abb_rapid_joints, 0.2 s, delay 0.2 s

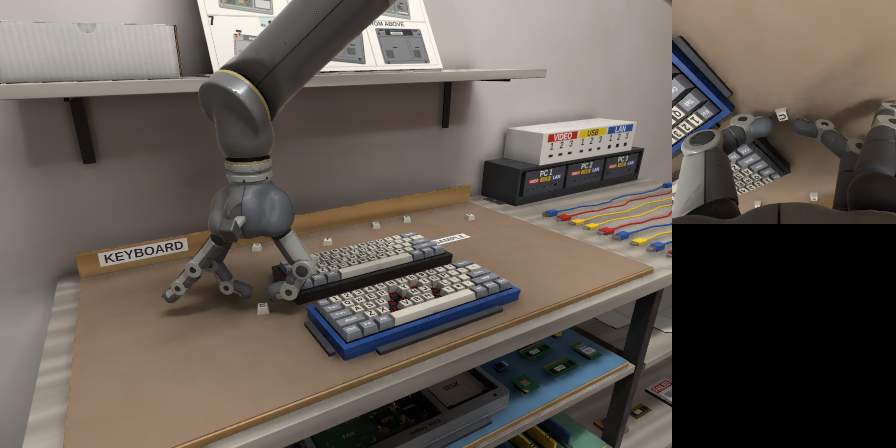R joints 25 44 35 94 -47 61 -26, 650 3 39, 0 0 -100, 86 52 0, 23, tips 0 -24 158, 30 123 159, 0 22 160, -30 122 159. Torso joints 687. Base. Camera 203 349 352, 61 -71 -35, -76 -65 -2
MoveAbsJ [24.7,43.9,35.0,93.6,-46.6,61.2,-26.0], vmax, fine, tool0;
g_MoveTo 22.9;
Set_thumb [0.0,-24.1,157.6];
Set_index [30.3,122.7,158.9];
Set_middle [0.0,22.0,160.0];
Set_ring [-30.3,122.1,159.3];
Set_torso [686.9];
Set_base [0.0,0.0,0.0];

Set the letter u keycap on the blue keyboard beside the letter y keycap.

MoveAbsJ [24.4,45.1,34.4,93.9,-46.9,59.6,-25.2], vmax, fine, tool0;
g_MoveTo 13.4;
Set_thumb [0.0,-19.1,157.6];
Set_index [30.3,125.2,156.7];
Set_middle [0.0,17.0,160.0];
Set_ring [-30.3,125.2,156.2];
Set_base [0.1,0.0,0.0];
